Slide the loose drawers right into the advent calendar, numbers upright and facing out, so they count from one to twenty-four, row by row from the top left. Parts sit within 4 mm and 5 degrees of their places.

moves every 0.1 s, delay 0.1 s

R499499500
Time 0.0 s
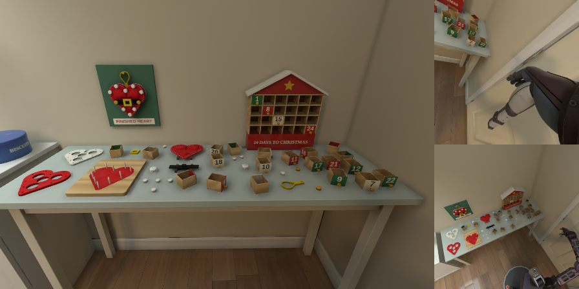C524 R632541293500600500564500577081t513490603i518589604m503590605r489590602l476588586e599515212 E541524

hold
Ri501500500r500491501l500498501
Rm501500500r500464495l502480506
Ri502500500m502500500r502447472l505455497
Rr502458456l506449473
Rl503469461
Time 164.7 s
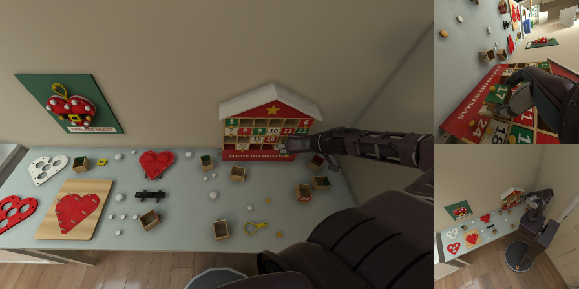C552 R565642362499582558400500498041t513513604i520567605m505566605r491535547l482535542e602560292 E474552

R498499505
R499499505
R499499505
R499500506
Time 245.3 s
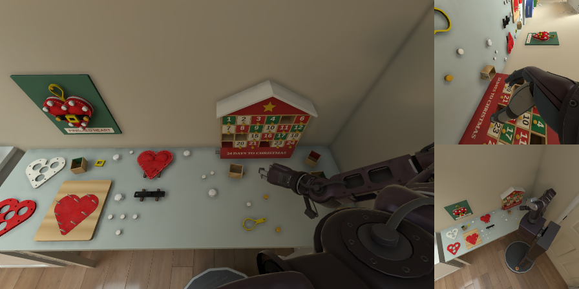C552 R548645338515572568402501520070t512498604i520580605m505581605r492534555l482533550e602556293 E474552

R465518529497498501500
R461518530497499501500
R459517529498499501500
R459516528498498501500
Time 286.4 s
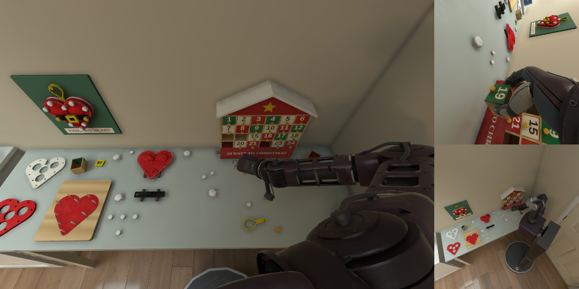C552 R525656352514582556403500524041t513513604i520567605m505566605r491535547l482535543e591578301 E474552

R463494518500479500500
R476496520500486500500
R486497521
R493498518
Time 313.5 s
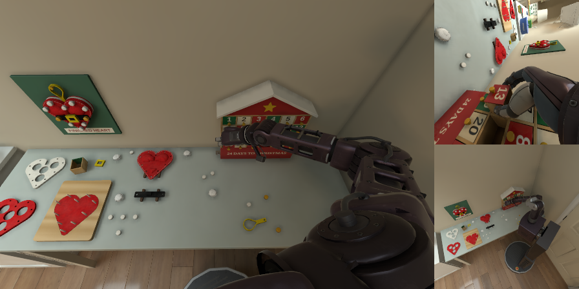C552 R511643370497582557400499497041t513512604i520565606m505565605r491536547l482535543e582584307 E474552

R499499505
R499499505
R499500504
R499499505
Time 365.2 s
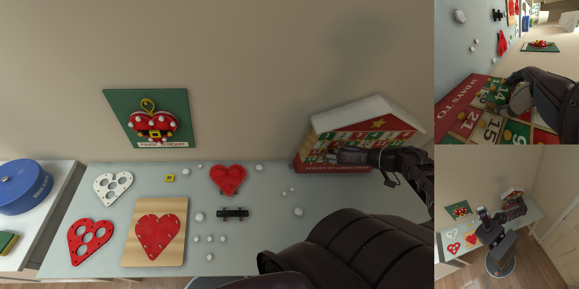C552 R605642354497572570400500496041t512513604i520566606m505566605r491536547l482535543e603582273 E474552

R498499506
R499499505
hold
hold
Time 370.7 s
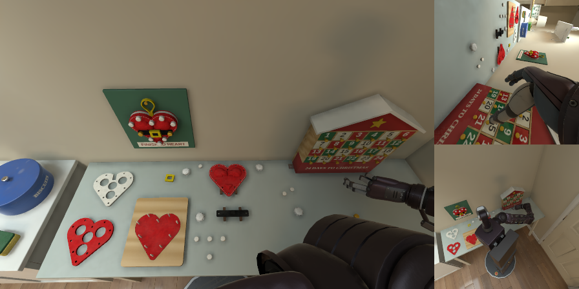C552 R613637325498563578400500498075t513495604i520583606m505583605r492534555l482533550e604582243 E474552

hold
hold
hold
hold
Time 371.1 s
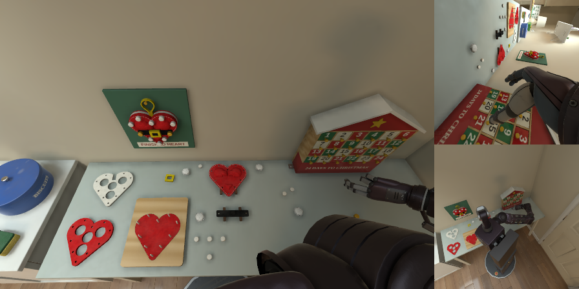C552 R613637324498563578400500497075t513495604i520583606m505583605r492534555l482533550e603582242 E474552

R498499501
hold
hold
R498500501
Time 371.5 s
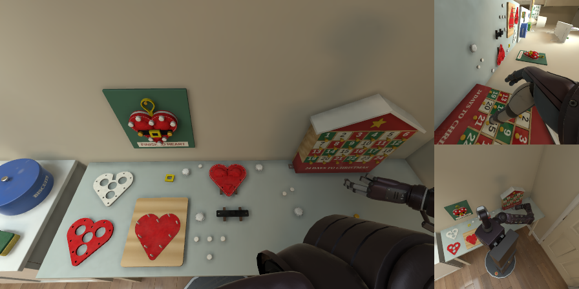C552 R613636325498563578400500497075t513495604i520583606m505583605r492534555l482533550e603582242 E474552

hold
hold
hold
hold
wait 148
done
